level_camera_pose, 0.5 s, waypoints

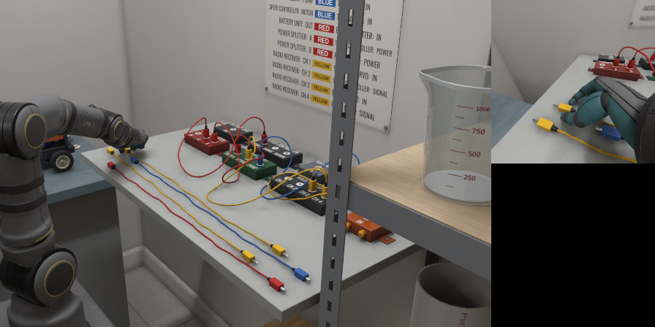R -302 499 1281, -41 71 57, 81 0 59, 9, tips 13 24 104, 13 56 105, 5 36 62. Base. Camera 511, 0 39 92, 100 0 0
R424625570459571557581500559009t500500500i500500500m500500500 B500500500

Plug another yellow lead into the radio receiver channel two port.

R424625570459571557581500559000t500506499i501493498m500500497
